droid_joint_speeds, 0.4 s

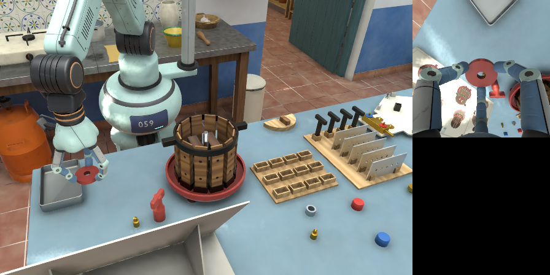R joints 26 29 86 4 58 -135, 488 -235 161, 0 1 -100, -30 96 1, 48, tips 0 -31 146, 27 16 146, -29 17 146. Torso joints 280. Base. Camera 1129 -180 687, -75 29 -59, 36 93 1

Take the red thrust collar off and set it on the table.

[0.03, 0.42, 0.04, 0.03, -0.46, 0.49, 0.76, 0.000, 0.000, 0.000, 0.000, 0.000, 0.000, 0.000, 0.000, 0.000, 0.000, 0.000, 0.000, 0.000]
